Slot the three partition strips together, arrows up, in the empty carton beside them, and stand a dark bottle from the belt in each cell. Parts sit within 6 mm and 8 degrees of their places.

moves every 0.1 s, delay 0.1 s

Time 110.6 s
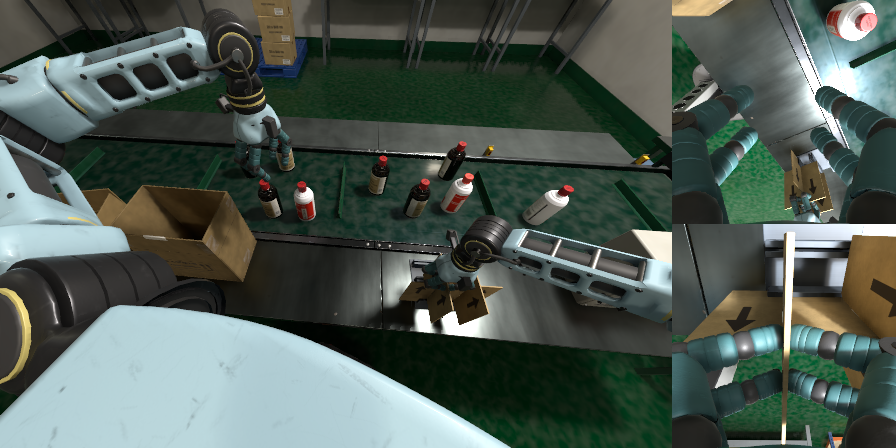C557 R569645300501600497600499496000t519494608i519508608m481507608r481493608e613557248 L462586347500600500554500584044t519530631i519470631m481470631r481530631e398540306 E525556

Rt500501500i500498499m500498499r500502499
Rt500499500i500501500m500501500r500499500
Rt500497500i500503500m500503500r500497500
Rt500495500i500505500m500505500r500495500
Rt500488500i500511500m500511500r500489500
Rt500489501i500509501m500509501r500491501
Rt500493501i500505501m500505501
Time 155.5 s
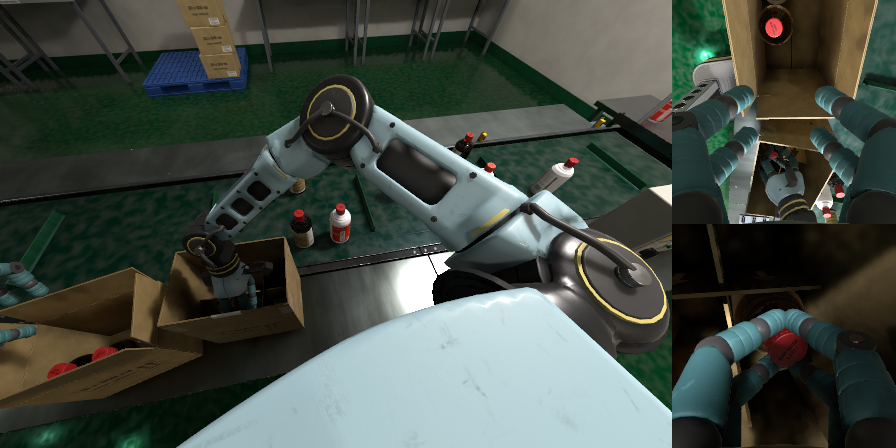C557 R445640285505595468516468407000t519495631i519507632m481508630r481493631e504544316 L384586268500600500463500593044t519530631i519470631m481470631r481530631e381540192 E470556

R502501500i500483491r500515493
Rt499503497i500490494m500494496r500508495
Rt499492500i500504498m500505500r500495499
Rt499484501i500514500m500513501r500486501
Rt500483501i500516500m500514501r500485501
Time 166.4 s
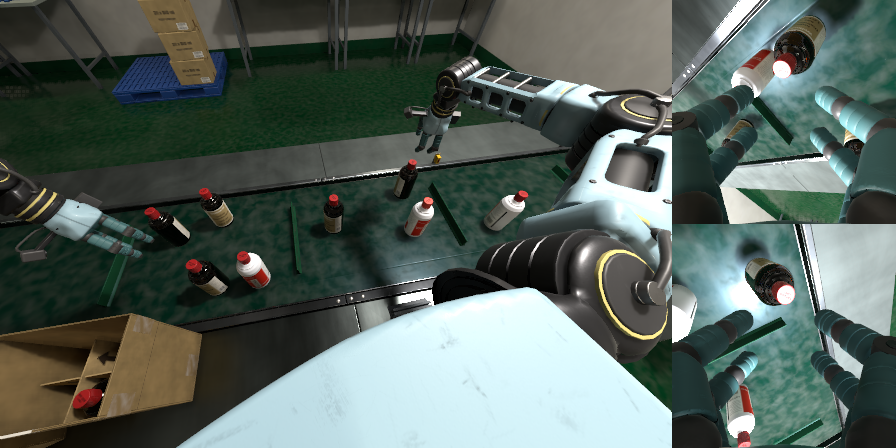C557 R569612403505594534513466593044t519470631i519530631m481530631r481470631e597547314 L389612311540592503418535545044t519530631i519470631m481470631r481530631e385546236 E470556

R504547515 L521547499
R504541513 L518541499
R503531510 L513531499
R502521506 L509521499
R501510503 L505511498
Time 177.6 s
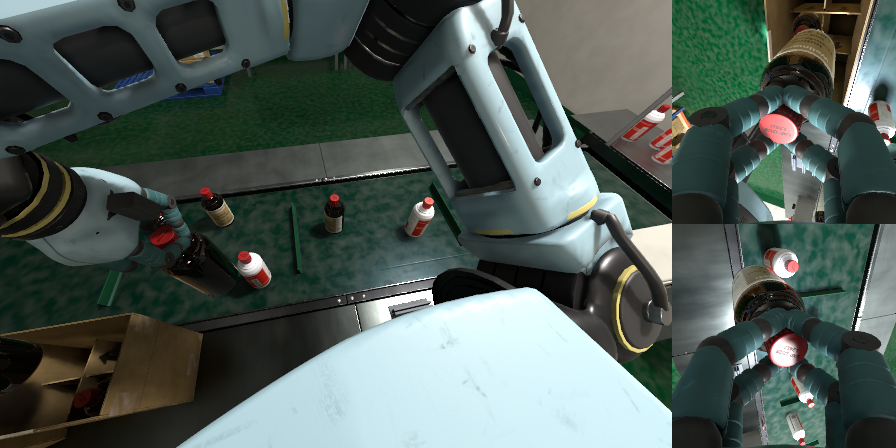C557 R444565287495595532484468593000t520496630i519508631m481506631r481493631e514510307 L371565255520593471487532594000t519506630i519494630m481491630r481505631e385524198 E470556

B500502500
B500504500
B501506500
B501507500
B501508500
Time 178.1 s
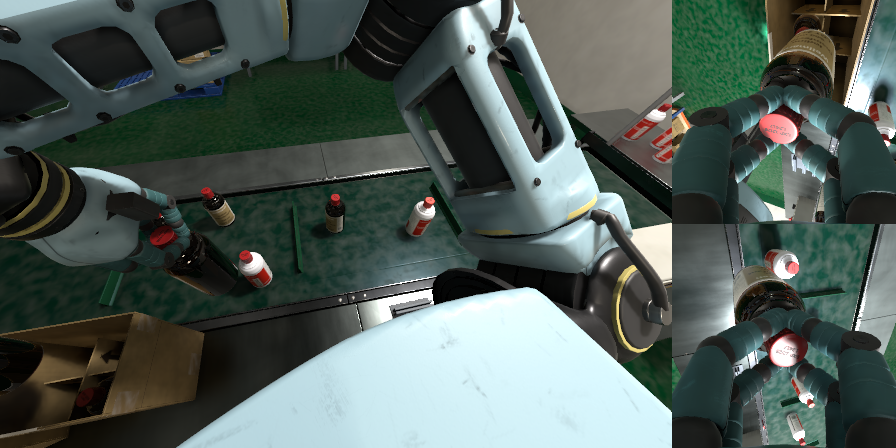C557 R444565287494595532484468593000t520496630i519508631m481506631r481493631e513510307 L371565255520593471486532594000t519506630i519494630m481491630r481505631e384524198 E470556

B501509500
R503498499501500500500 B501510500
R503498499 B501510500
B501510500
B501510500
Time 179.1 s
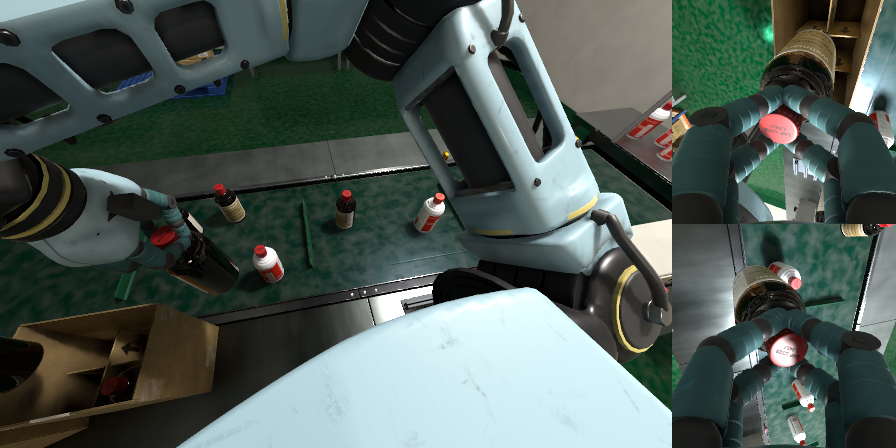C557 R444565287495594533484467593000t520496630i519508631m481506631r481493631e514510307 L371565255520593471487532594000t519506630i519494630m481491630r481505631e385524199 E470556

B501506500
B500504500
B500503500
hold
hold
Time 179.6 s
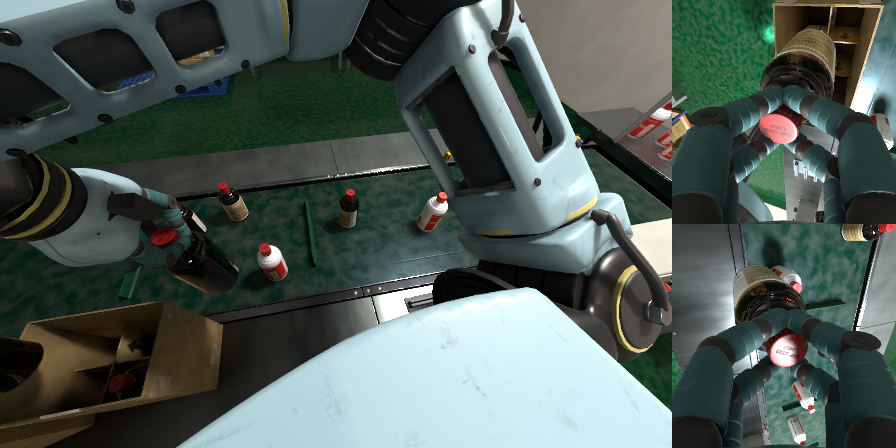C557 R444565287495594533484467593000t520496630i519508631m481506631r481493631e514510307 L371565255520593471487532594000t519506630i519494630m481491630r481505631e385524198 E470556

B500502500
B500503500
B500505500
B501506500
B501508500
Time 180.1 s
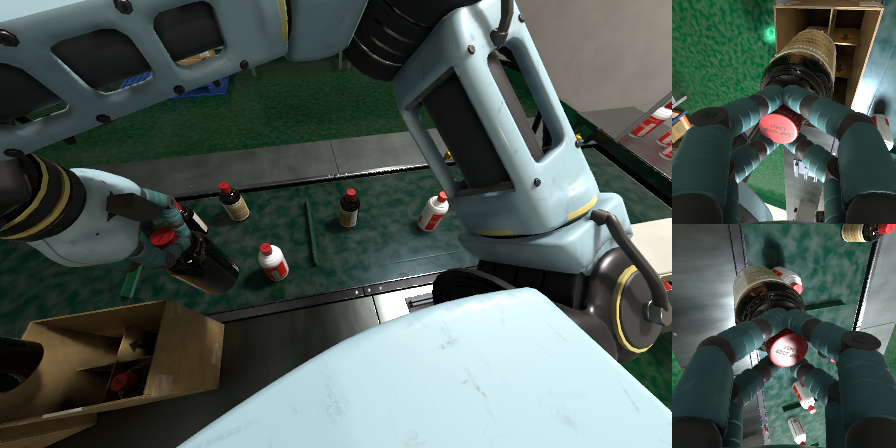C557 R444565287495594533484467593000t520496630i519508631m481506631r481493631e513510307 L371565255520593471487532594000t519506630i519494630m481491630r481505631e384524198 E470556

B501508500
B501509500
B501510500
B501511500
B501510500
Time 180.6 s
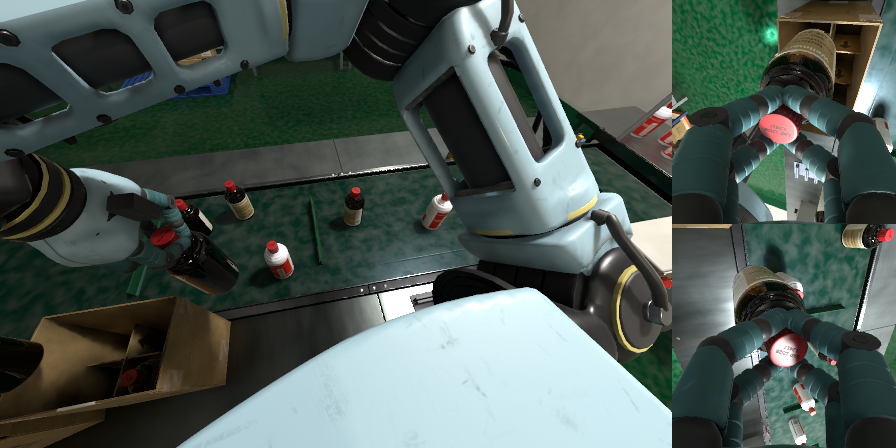C557 R444565287495594533484467593000t520496630i519508631m481506631r481493631e513510307 L371565255520593471487532594000t519506630i519494630m481491630r481505631e384524198 E470556

B501510500
B500510500
B500509500
B501508500
B501507500
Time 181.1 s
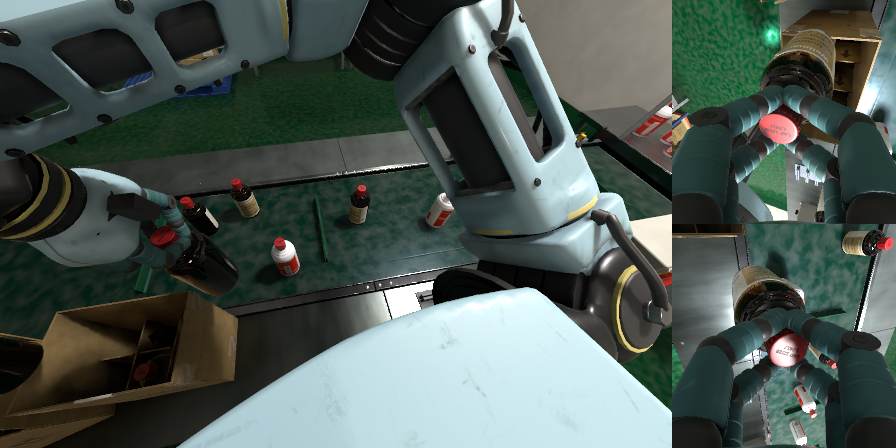C557 R444565287495594533484467593000t520496630i519508631m481506631r481493631e513510307 L371565255520593471487532594000t519506630i519494630m481491630r481505631e384524198 E470556

B501506500
B500505500
B500504500
hold
hold
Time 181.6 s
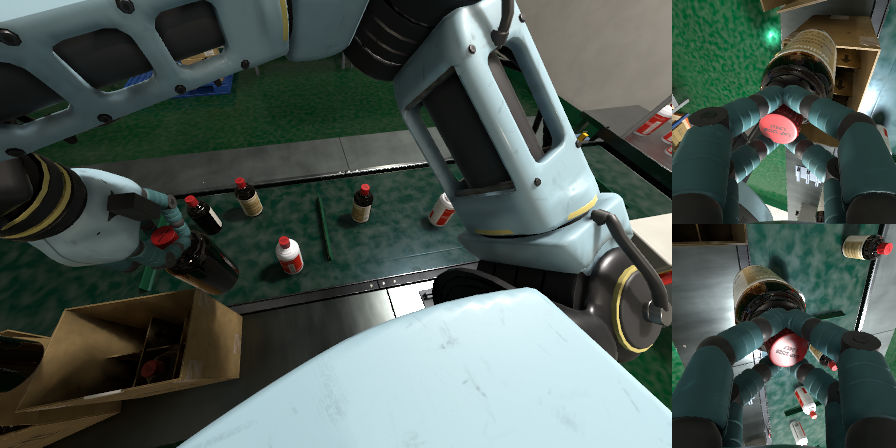C557 R444565287495594533484467593000t520496630i519508631m481506631r481493631e514510307 L371565255520593471487532594000t519506630i519494630m481491630r481505631e385524198 E470556

B500501500
B500503500
B501505500
B501506500
B501507500
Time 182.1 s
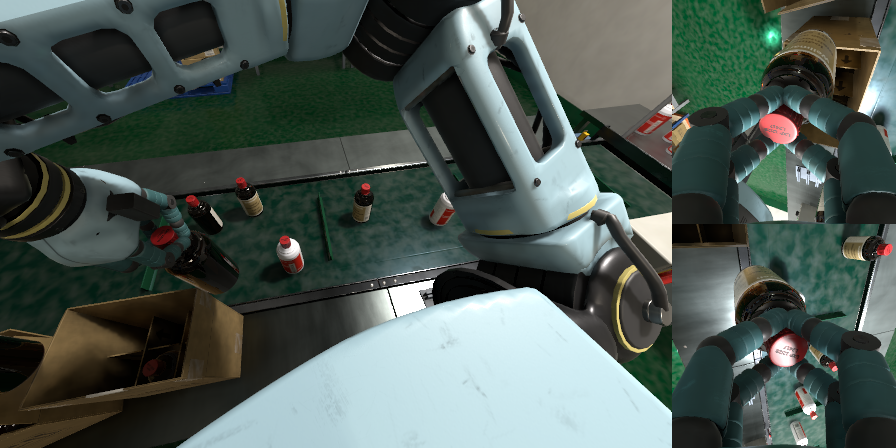C557 R444565287495594533484467593000t520496630i519508631m481506631r481493631e513510307 L371565255520593471486532594000t519506630i519494630m481491630r481505631e384524198 E470556

B501508500
B501509499
B500510499
B500511500
B501510500
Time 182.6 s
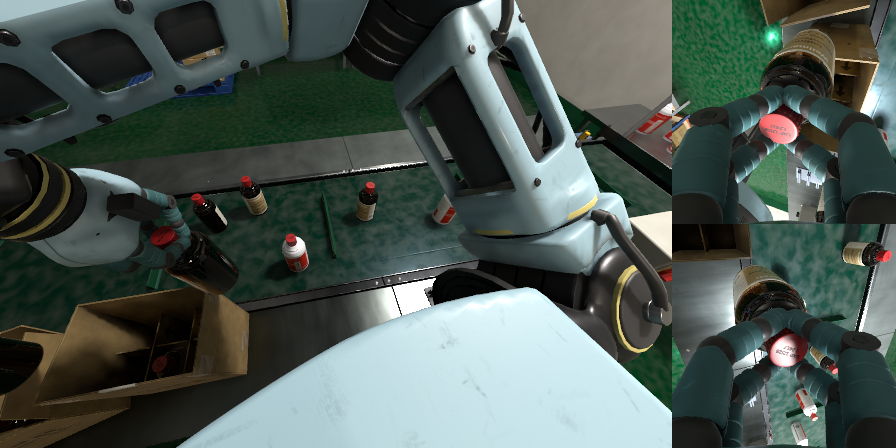C557 R444565287495594532484467593000t520496630i519508631m481506631r481494631e513510307 L371565255520593471487532594000t519506630i519494630m481491630r481505631e384524198 E470556

B501510500
B501510500
B501509500
B501508500
B501507500
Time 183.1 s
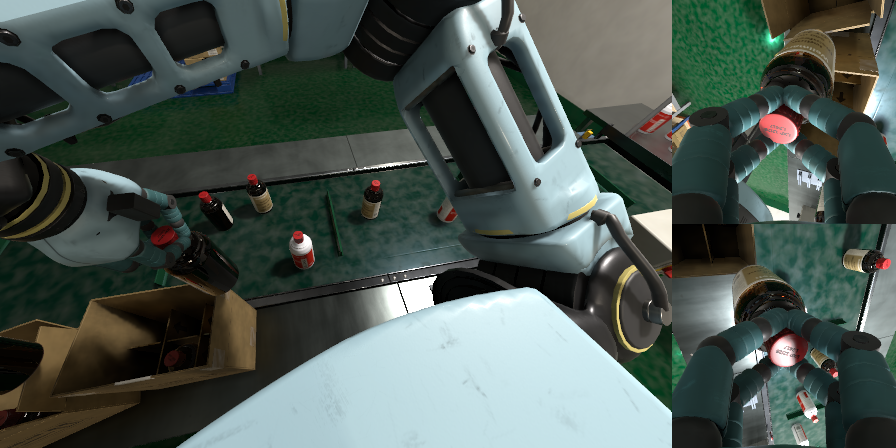C557 R444565287495594533484467593000t520496630i519508631m481506631r481494631e514510307 L371565255520593471487532594000t519506630i519494630m481491630r481505631e384524198 E470556

B501506500
B500505500
B500504500
hold
hold
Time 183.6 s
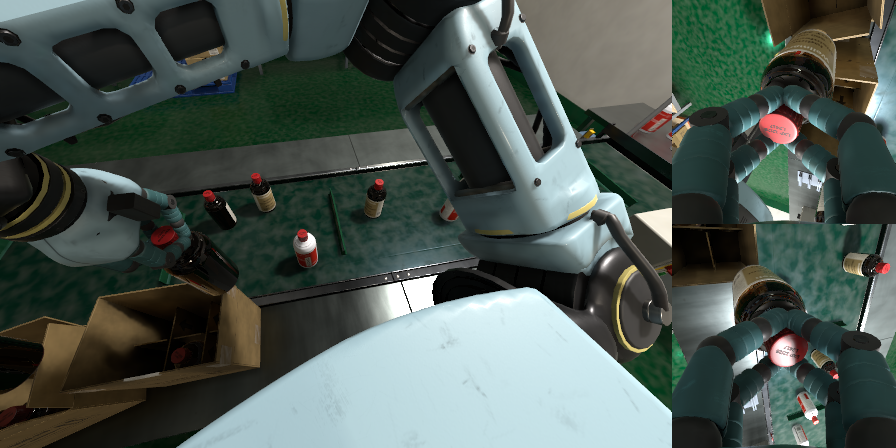C557 R444565287495594533484467593000t520496630i519508631m481506631r481493631e514510307 L371565255520593471487532594000t519506630i519494630m481491630r481505631e385524199 E470556

B500501500
B500503500
B500505500
B501506500
B501508500
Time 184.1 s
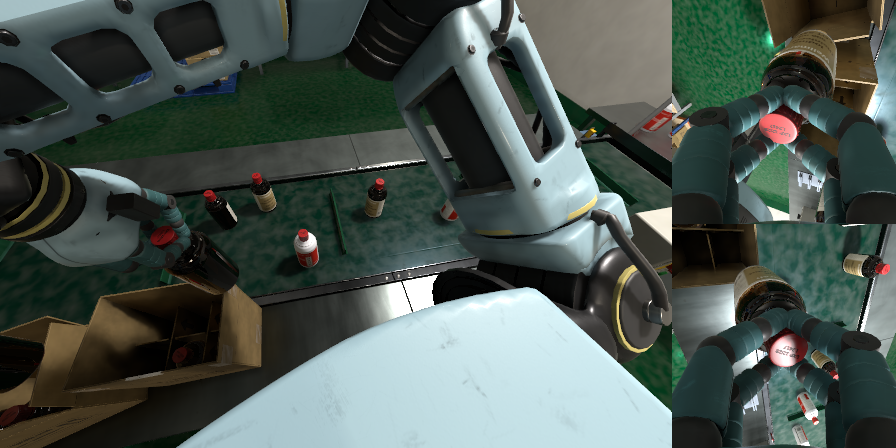C557 R444565287495594532484467593000t520496630i519508631m481506631r481494631e513510307 L371565255520593471486532594000t519506630i519494630m481491630r481505631e384524198 E470556

B501509500
B501509500
B501509500
B501510500
B501511500
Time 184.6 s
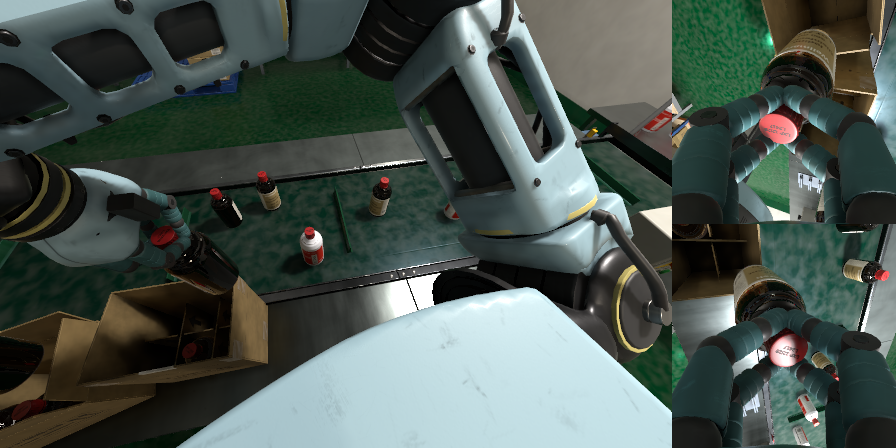C557 R444565287495594533484467593000t520496630i519508631m481506631r481494631e514510307 L371565255520593471487532594000t519506630i519494630m481491630r481505631e385524198 E470556

B501510500
B500510500
B500509500
B501508500
B501507500
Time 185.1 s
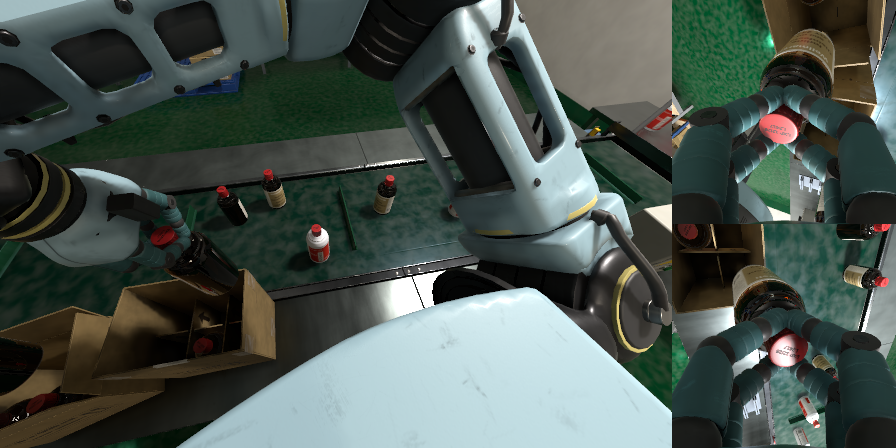C557 R444565287495594533484467593000t520496630i519508631m481506631r481494631e514510307 L371565255520593471487532594000t519506630i519494630m481491630r481505631e384524199 E470556

B501506500
B500505500
hold
hold
B501501500
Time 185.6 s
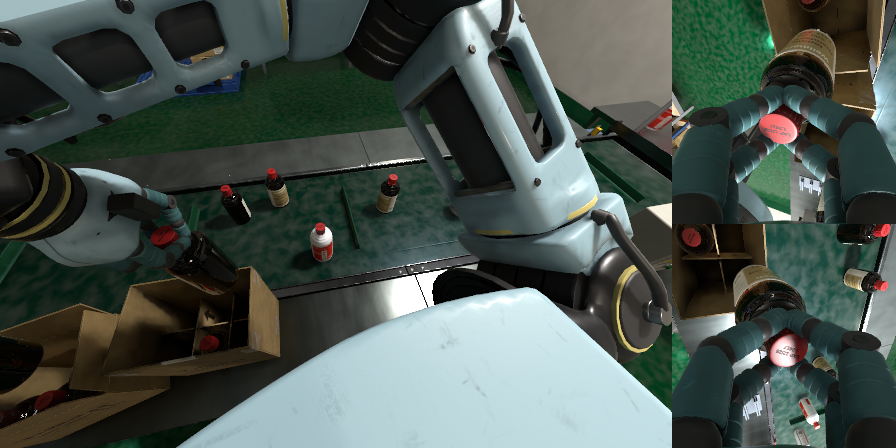C557 R444565287495594533484467593000t520496630i519508631m481506631r481494631e514510307 L371565255520593471487532594000t519506630i519494630m481491630r481505631e385524199 E470556

B501502500
B500503500
B500505500
B501507500
B501508500
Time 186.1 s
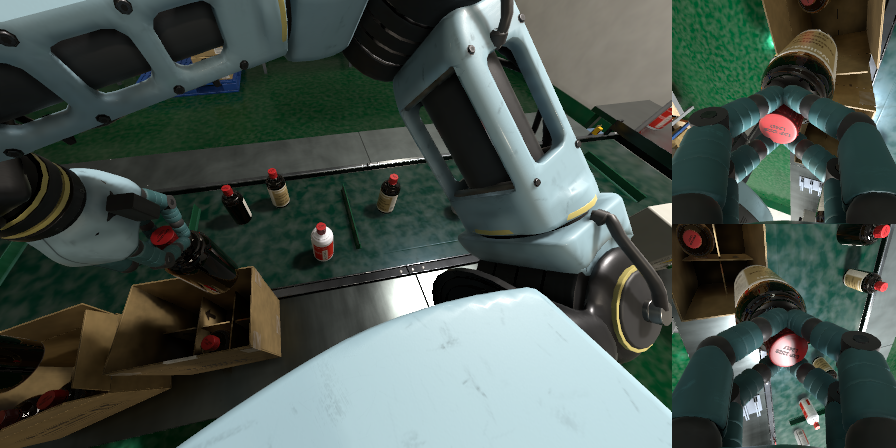C557 R444565287495594533484467593000t520496630i519508631m481506631r481494631e513510307 L371565255520593471486532594000t519506630i519494630m481491630r481505631e384524198 E470556

B500508500
B501509500
B501510500
B501510500
B501510500
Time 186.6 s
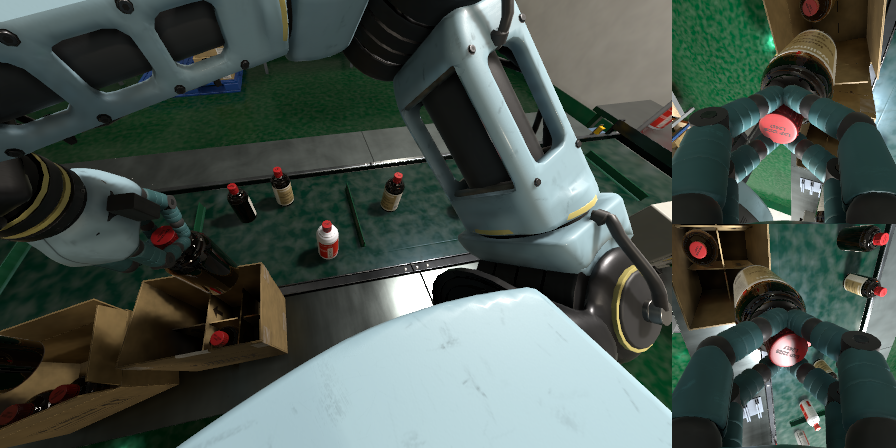C557 R444565287495594533484467593000t520496630i519508631m481506631r481494631e513510307 L371565255520593471487532594000t519506630i519494630m481491630r481505631e384524198 E470556

B501510500
B501510500
B501509500
B501508500
B500507500
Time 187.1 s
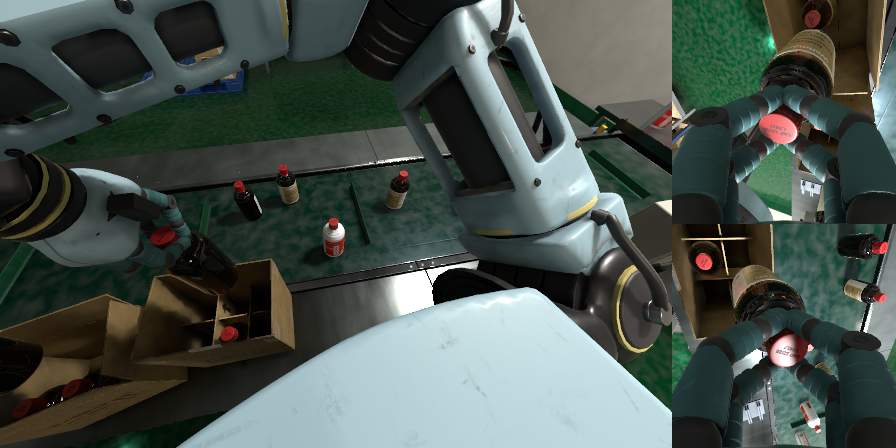C557 R444565287495594533484467593000t520496630i519508631m481506631r481494631e514510307 L371565255520593471487532594000t519506630i519494630m481491630r481505631e385524199 E470556

B500506500
B500505500
hold
B500501500
B501502500
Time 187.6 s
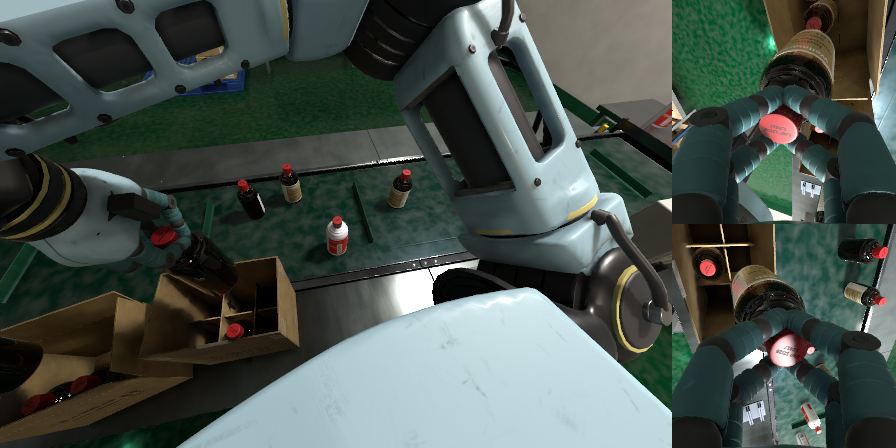C557 R444565287495594533484467593000t520496630i519508631m481506631r481494631e514510308 L371565255520593471487532594000t519506630i519494630m481491630r481505631e385524199 E470556

B501504500
B501506500
B500508500
B500509500
B501507500
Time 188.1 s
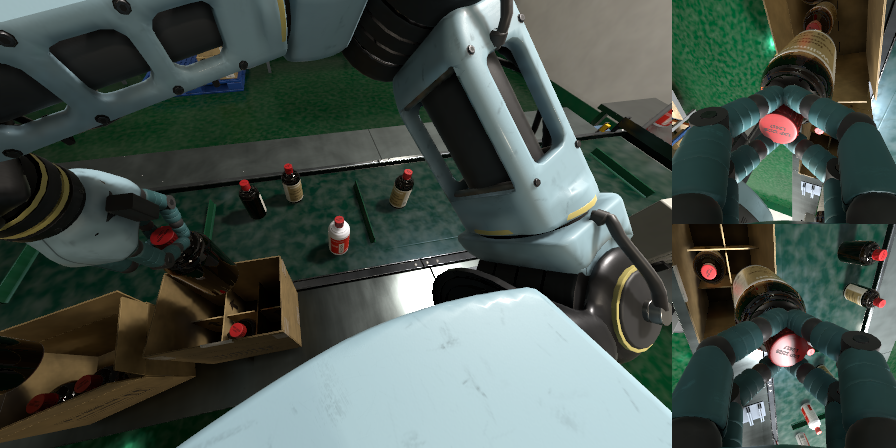C557 R444565287495594532484467593000t520496630i519508631m481506631r481494631e513510306 L371565255520593471487532594000t519506630i519494630m481491630r481505631e384524198 E470556

B501505500
hold
hold
hold
hold
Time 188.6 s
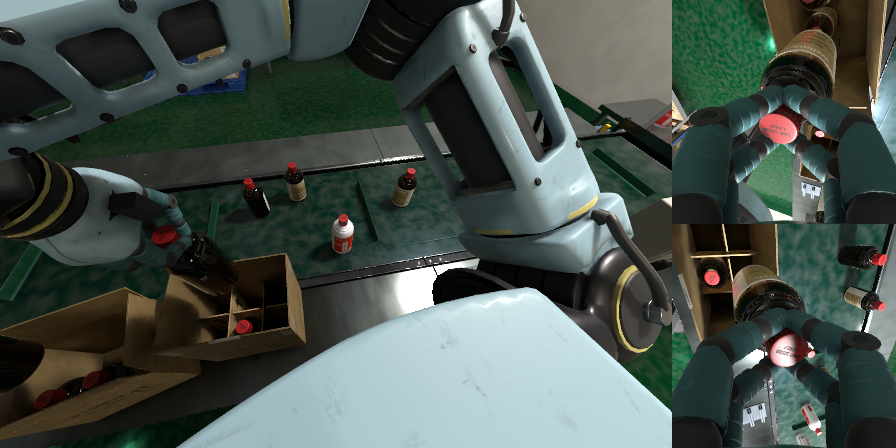C557 R444565287495594533484467593000t520496630i519508631m481506631r481494631e514510307 L371565255520593471487532594000t519506630i519494630m481491630r481505631e385524199 E470556

hold
hold
hold
hold
hold
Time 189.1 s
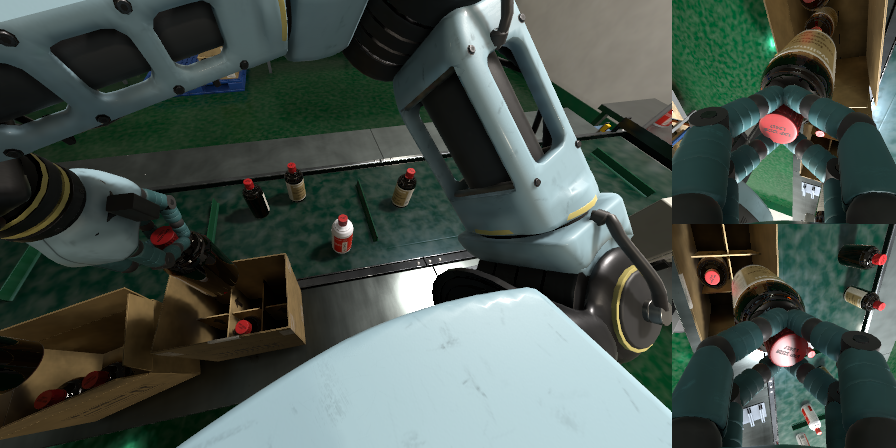C557 R444565287495594533484467593000t520496630i519508631m481506631r481494631e514510307 L371565255520593471487532594000t519506630i519494630m481491630r481505631e385524199 E470556

hold
hold
hold
hold
hold
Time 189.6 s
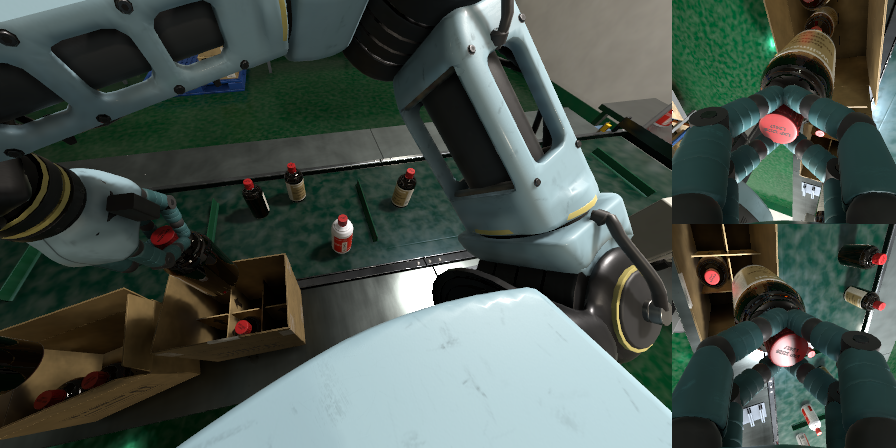C557 R444565287495594533484467593000t520496630i519508631m481506631r481494631e514510307 L371565255520593471487532594000t519506630i519494630m481491630r481505631e385524198 E470556

hold
hold
hold
hold
hold
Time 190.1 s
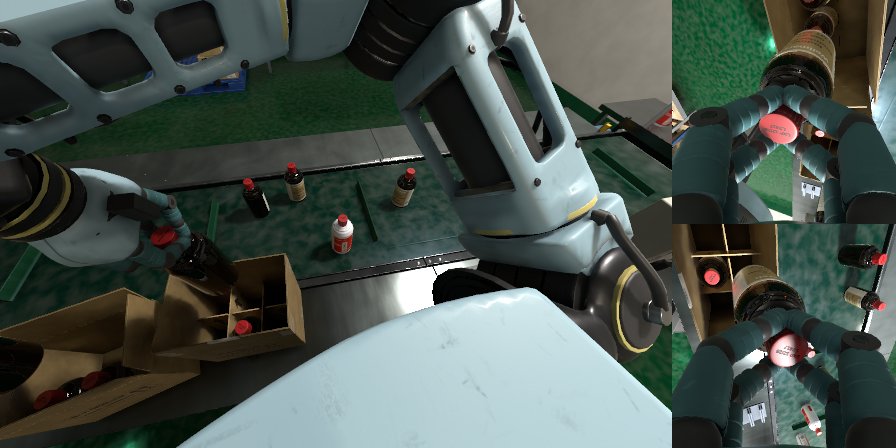C557 R444565287495594533484467593000t520496630i519508631m481506631r481494631e514510307 L371565255520593471487532594000t519506630i519494630m481491630r481505631e384524198 E470556

R503504499t498511494m500482490r500519490
R503512500i500482491m500483491r500518491
R503526500t499510495i500483491m500484491r500517491
R502538501m500484492
R502547503i500484492
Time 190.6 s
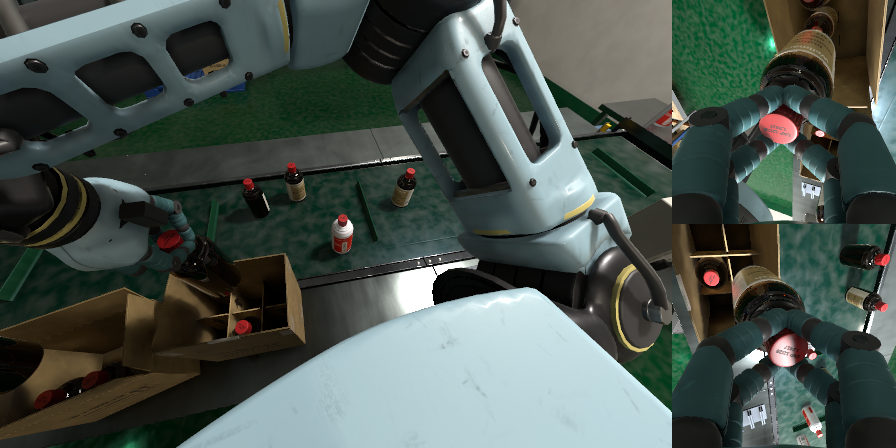C557 R444569287495594533484467593000t520496630i519508631m481506631r481493631e513511308 L371565255520593471487532594000t519506630i519494630m481491630r481505631e384524199 E470556

R502551505500499501500m500485492r500516492
R502550506t498509495i500485492
R502548506
R502541504
R502535502
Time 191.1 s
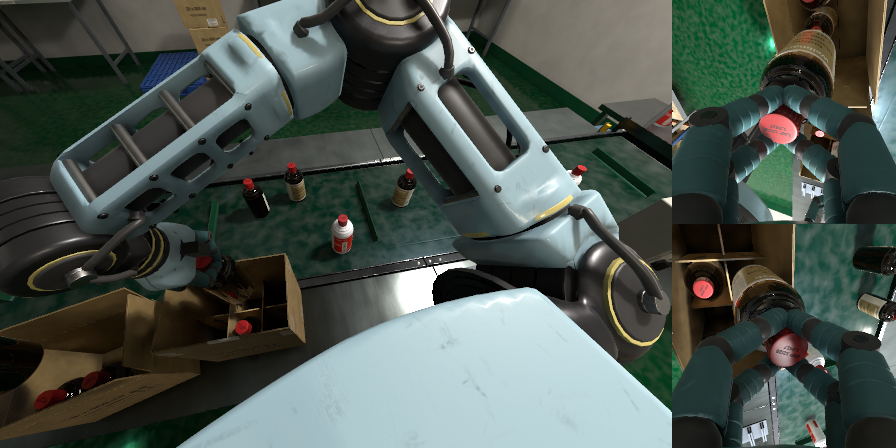C557 R443593290494594533483467593000t520496630i519508631m481506631r481493631e509521312 L371565255520593471487532594000t519506630i519494630m481491630r481505631e385524198 E470556

R502530501
R502530500
R502536499e489515498
R502543499500500500500e487519497
R502551500e485526497
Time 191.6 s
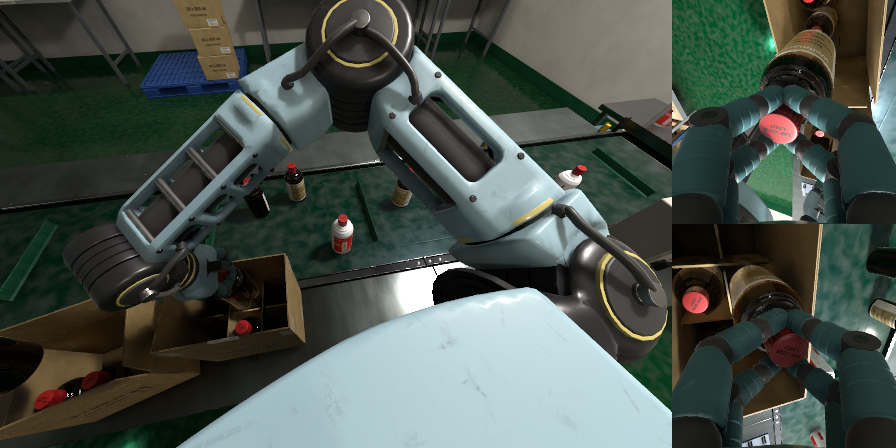C557 R443609290494594532483467593000t520496630i519508631m481506631r481493631e505528312 L371565255520593471486532594000t519506630i519494630m481491630r481505631e384524198 E470556

R503555499e484530496
R503554499e487533498
R503550499e492539502
R503540499e496540504
R502529499e500535505
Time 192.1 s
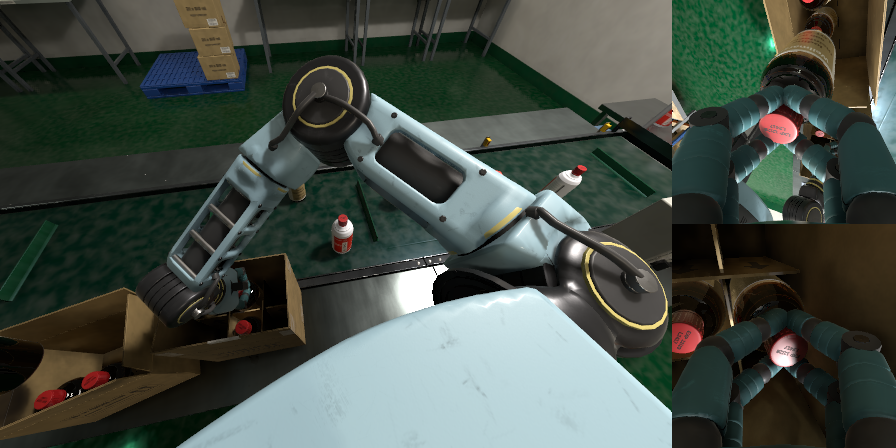C557 R443633290495595532483467593000t520496630i519508631m481506631r481493631e500543312 L371565255520593471487532594000t519506630i519494630m481491630r481505631e385524198 E470556

R502517500
R502509500
R502503499
hold
R502498499
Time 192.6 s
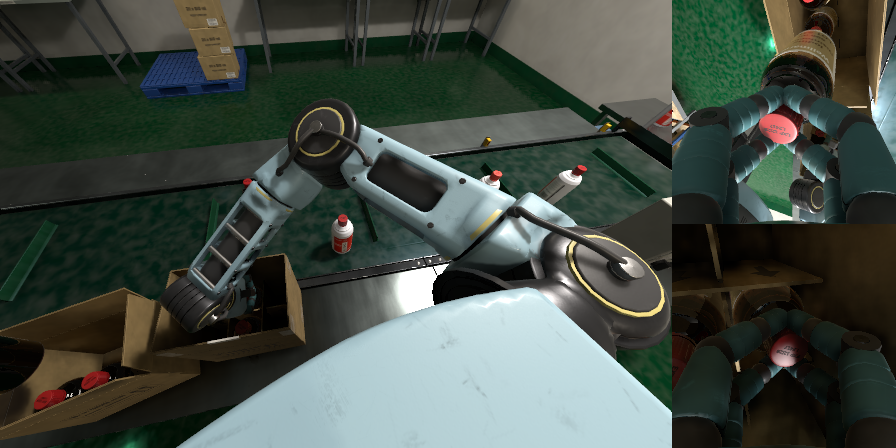C557 R443640290494594532483467593000t520496630i519508631m481506631r481493631e500549312 L371565255520593471487532594000t519506630i519494630m481491630r481505631e385524198 E470556

hold
hold
R502500500t499507496i500487493m500488493r500513493
Rt499497499i500498497m500499497r500502497
Rt499486501i500510500m500512500r500489500
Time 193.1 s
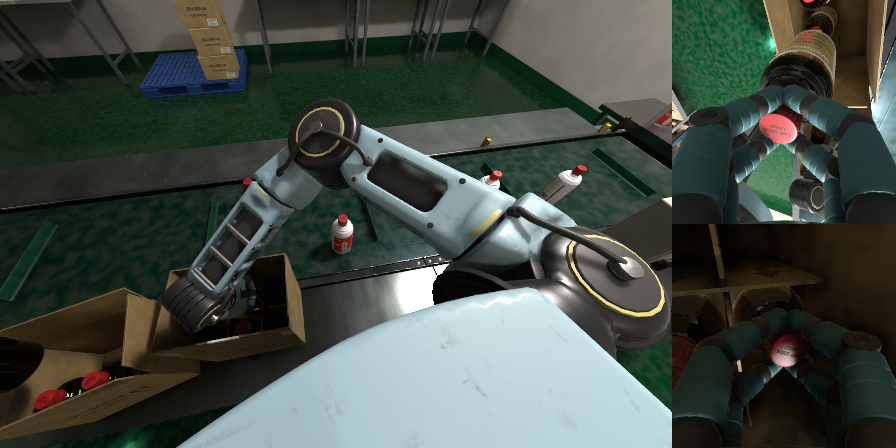C557 R443640291494594532483467593000t520496630i519508631m481506631r481493631e500549312 L371565255520593471487532594000t519506630i519494630m481491630r481505631e385524198 E470556

Rt499483501i500514500m500516500r500485500
Rt499483501i500515501m500517501r500484501
Rt499492500i500512500m500514500r500490500
Rt500498500i500504500m500505500r500496500
Rm500501500
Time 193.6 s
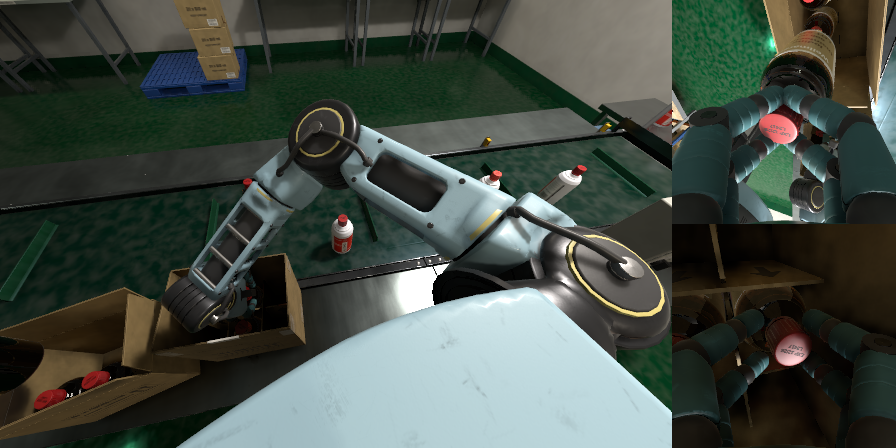C557 R443640291494594532483467593029t519477631i519522631m481522631r481478631e500549312 L371565255520593471487532594000t519506630i519494630m481491630r481505631e384524199 E470556

Ri500499500r500501500
hold
Ri500499501m500499501
R502500499
R502500498i500499500
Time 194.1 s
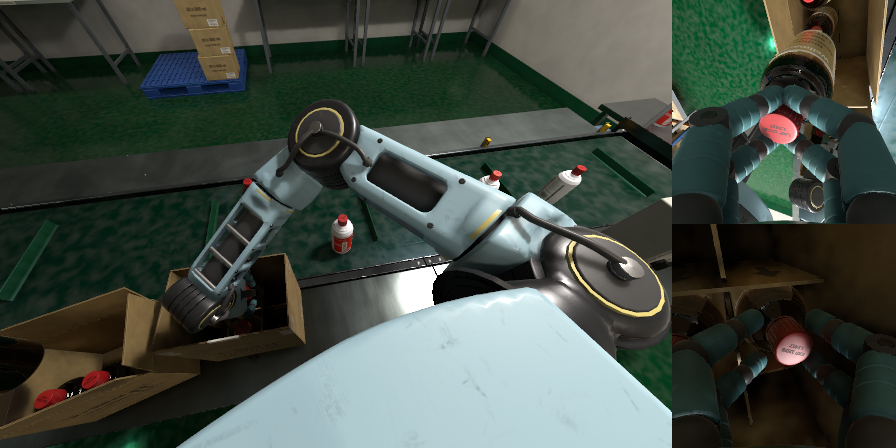C557 R443640291494594533483467593029t519478631i519523631m481523631r481478631e500549312 L371565255520593471487532594000t519506630i519494630m481491630r481505631e384524199 E470556

R502499497
R502496497
R502491497
R502485497
R502477496
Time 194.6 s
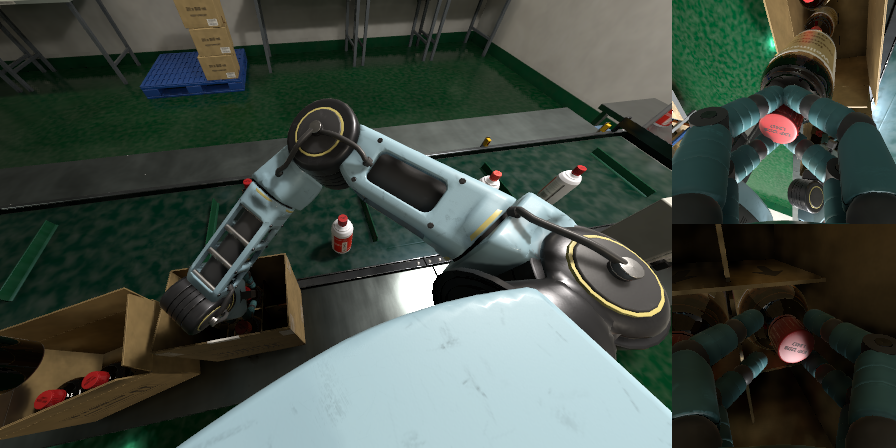C557 R444639290494594532483467593028t519478631i519522631m481522632r481478631e500548312 L371565255520593471487532594000t519506630i519494630m481491630r481505631e384524199 E470556

R502475495
R502477495
R503485496
hold
R502497499
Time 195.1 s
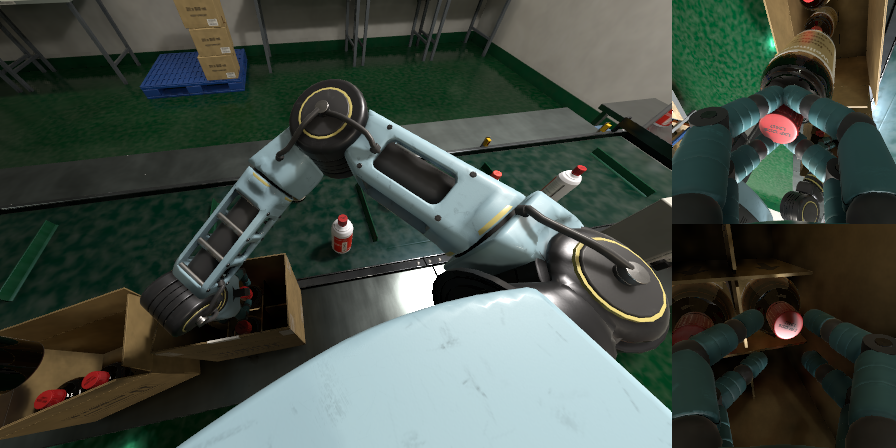C557 R444630288494594532483467593028t519478631i519522631m481522632r481478631e501543313 L371565255520593471487532594000t519506630i519494630m481491630r481505631e384524199 E470556

hold
hold
hold
hold
R501499500
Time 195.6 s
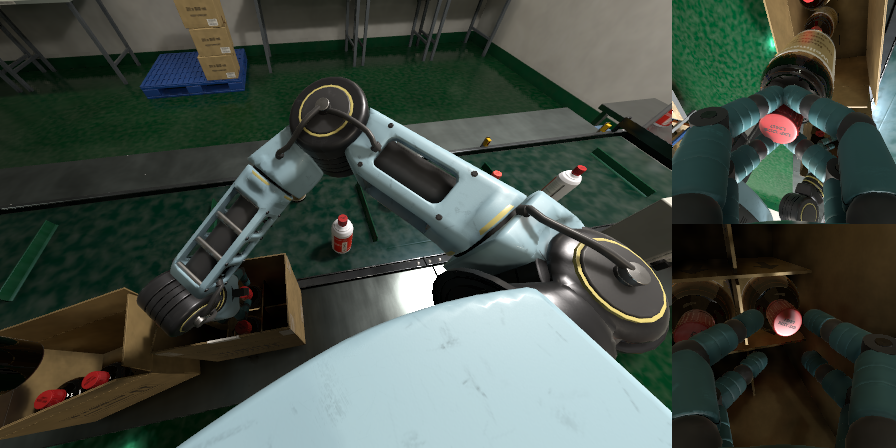C557 R444630288494594532483467593028t519478631i519522631m481522632r481478631e501543313 L371565255520593471487532594000t519506630i519494630m481491630r481505631e384524199 E470556

hold
hold
hold
R502493499t500492500i500508500m500508499r500492500
R502486498
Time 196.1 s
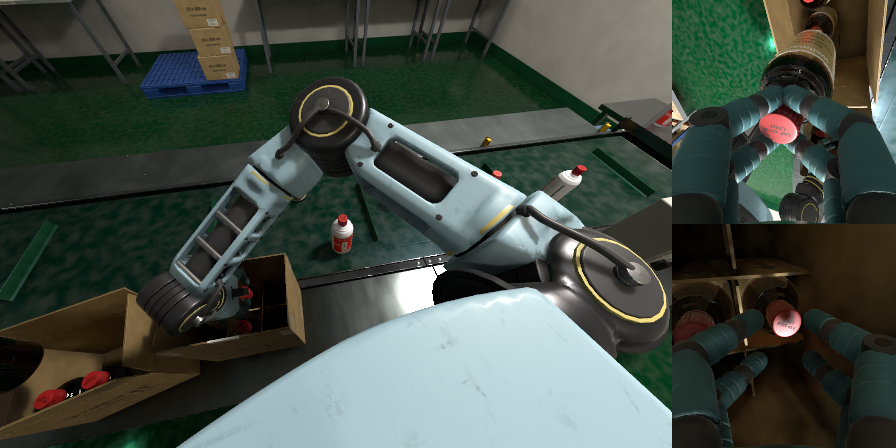C557 R444630288494594532483467593028t519478631i519522631m481522632r481478631e501543313 L371565255520593471487532594000t519506630i519494630m481491630r481505631e384524199 E470556

R502473497
R503461497m500503500
R504447498
R507440501500501500500
R515442508499502499500
